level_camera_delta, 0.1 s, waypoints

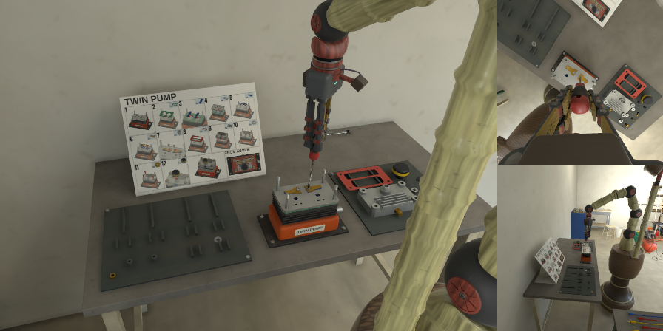R 170 499 808, 1 100 1, 58 -1 82, 31. Base. Camera 1582, 0 59 81, 100 0 0

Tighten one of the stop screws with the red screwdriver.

R498502499500524501491 B500500500
